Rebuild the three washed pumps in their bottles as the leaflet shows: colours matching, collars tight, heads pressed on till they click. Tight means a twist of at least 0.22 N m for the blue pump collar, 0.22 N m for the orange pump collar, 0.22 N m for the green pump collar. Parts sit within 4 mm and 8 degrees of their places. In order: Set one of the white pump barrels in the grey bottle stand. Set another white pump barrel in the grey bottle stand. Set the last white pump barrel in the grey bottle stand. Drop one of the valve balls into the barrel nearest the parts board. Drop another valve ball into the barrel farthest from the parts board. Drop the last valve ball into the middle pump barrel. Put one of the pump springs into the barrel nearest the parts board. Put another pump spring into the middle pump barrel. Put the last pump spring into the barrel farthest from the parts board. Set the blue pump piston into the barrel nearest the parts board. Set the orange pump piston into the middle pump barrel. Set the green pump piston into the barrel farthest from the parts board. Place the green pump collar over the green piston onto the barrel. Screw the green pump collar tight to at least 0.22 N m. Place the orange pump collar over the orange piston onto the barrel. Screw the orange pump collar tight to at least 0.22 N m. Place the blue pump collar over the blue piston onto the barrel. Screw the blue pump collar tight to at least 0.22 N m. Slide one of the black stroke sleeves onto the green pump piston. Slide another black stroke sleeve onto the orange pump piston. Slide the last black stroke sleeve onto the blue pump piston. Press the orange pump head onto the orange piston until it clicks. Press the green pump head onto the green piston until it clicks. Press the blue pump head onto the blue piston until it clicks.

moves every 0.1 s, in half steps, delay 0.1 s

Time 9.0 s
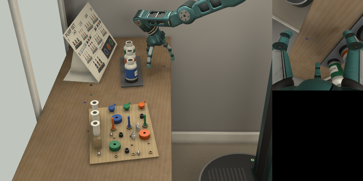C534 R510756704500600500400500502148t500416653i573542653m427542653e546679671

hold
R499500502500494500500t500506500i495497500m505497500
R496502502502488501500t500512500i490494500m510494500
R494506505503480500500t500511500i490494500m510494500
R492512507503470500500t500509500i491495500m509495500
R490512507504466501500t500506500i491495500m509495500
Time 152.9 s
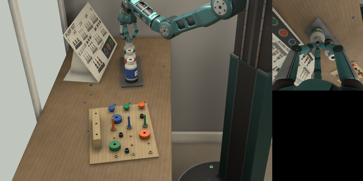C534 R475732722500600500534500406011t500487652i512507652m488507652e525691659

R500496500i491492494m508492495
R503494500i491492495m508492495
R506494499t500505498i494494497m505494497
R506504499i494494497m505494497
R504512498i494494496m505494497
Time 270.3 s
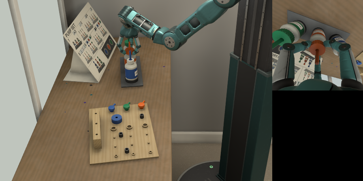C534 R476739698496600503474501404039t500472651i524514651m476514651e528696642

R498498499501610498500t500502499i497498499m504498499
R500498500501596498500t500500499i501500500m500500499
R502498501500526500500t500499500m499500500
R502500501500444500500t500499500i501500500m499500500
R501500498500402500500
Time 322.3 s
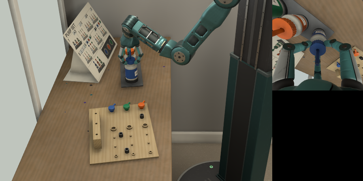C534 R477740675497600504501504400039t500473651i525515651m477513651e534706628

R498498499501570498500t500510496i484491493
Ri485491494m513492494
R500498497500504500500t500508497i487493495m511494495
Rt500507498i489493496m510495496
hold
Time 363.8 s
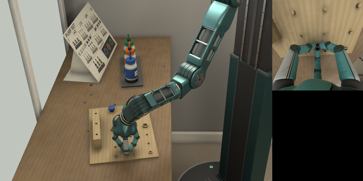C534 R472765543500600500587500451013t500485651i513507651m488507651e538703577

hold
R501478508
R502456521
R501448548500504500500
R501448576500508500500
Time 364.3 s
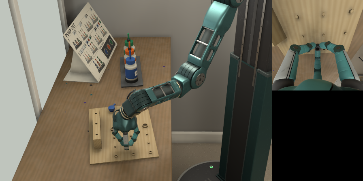C534 R472759546500600499587500451013t500485651i513507651m488507651e539705578

R503454590500510500500
R504460592501510498500
R504462595501510498500
R504464595503510500500
R503464594502510501500
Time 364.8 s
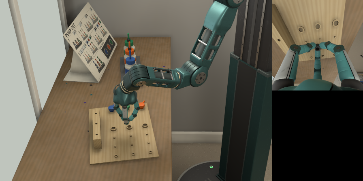C534 R473746574500600500581500442013t500485651i513507651m488507651e543711592

R503464594500510500500
R503462597501510498500
R504464595501510498500
R503464594501510498500
R503464594503510500500
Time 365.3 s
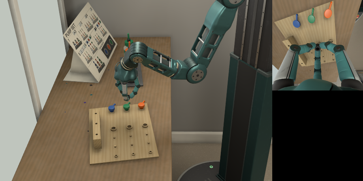C534 R474737597500600499576499435013t500485651i513507651m488507651e543712599

R504462595502510501500
R503462597500510500500
R503464597501512498500
R503464594503512500500
R503464594502510501500
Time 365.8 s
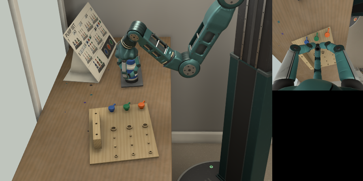C534 R475726626500600500568500427013t500485651i513507651m488507651e538710610

R504464595500510500500
R504464595500510500500
R504464595501510498500
R503464597501510498500
R503466597502510501500
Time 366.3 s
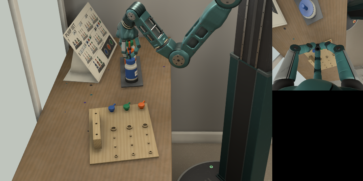C534 R476717650500600499562499421013t500485651i513507651m488507651e532706621

R504470595502510501500
R503476590500510500500
R503492567500508500500
R502508541
R501510518503502500500
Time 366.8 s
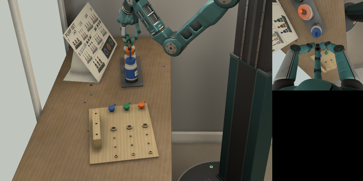C534 R477712673500600499555499416013t500485651i513507651m488507651e528699635

R500506507
hold
hold
hold
hold
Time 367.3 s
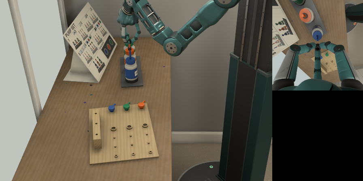C534 R477713675500600500554500416013t500485651i513507651m488507651e528699635

Rt500506498i491493495m509494495
Ri491493495m509494495
Ri491493495m509494495
Rt500506497i491493495m509494495
Ri491493495m509494495
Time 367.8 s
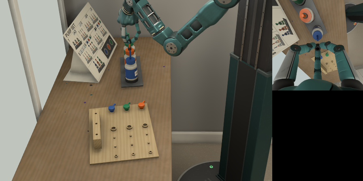C534 R477713675500600500554500416013t500485652i513507651m488507651e528699635

Ri491493495m509494495
R500502500i491493495m509494495
R500518500i491493495m509494495
R501536498i491493495m509494495
R501542498i491493495m509494495
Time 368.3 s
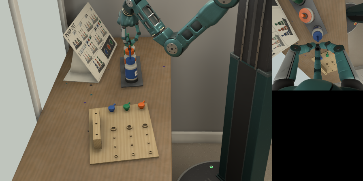C534 R477717675500600500554500416013t500485652i513507651m488507651e530701634

R500538500i491493495m509494495
R500532500i491493495m509494495
R500524500i491493495m509494495
R501514498i491493495m509494495
Ri491493495m509494495
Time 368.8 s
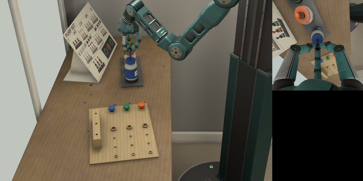C534 R477724675501600500554500416013t500485652i513507651m488507651e533704632

R500500500i491493495m509494495
Ri491493495m509494495
R500502500i491493495m509494495
R500520500i491493495m509494495
R500538500i491493495m509494495
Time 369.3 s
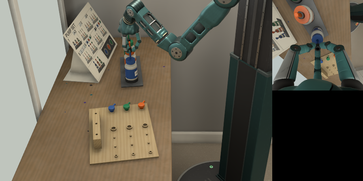C534 R477726675501600500554500416013t500485652i513507651m488507651e534704632

R500540500i491493495m509494495
R500534500i491493495m509494495
R500524500i491493495m509494495
R500514500i491493495m509494495
R500506500i491493495m509494495
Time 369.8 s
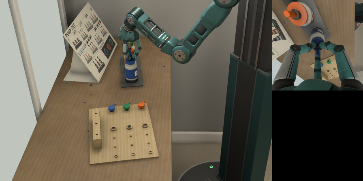C534 R477734675500600500554500416013t500485652i513507651m488507651e537706630

Ri491492495m509494495
Ri491492495m509494495
Ri491492495m509494495
Ri491492495m509494495
Rt500504498i493494496m507495496
Rt500501499i498498499m502498499
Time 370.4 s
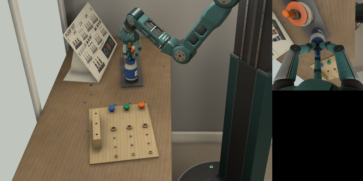C534 R477735675500600500554500416013t500485652i513507652m488507651e537707630

Rt500499500i501500500m499500500
Rt500499500i501501500m499501500
Rt500498500i502501500m498501500
Rt500498500m498501500
Rt500497500i503502500m497502500
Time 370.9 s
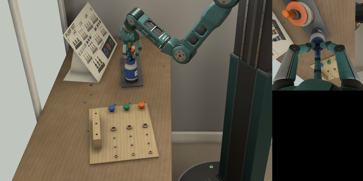C534 R477735675500600500554500416017t500483652i515509652m486508652e537707630

Rt500497500
Rt500497500m497502500
Ri502501500
Rt500499501m498501501
Rt500499501
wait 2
R500478500
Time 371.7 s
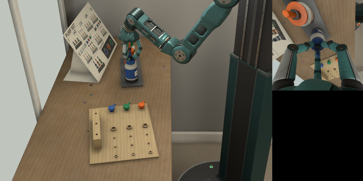C534 R477734675500600500554500416026t500478653i518511652m481511652e537707630

R501452498
R500432493
R499428482500498500500t500497500i503501501m498501500
R501454451500490500500t500494500i506503501m495503500
R505488419500486500500
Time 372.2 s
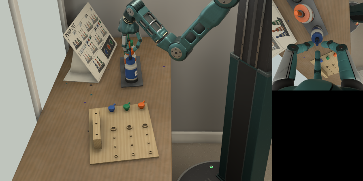C534 R477720672500600501556501417029t500477653i520511652m480511653e532704631

R510516406500486500500
R515534406500486500500
R518544411498486499500
R518548416498488499500
R519552417498488499500
